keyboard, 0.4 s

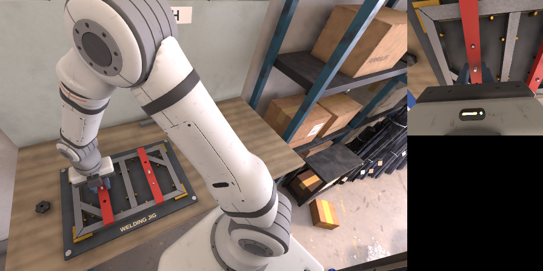R -272 630 315, 0 100 0, 89 0 46, 28. Base. Camera 671, 8 73 68, 99 -12 0

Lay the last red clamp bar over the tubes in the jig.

> f4 z10
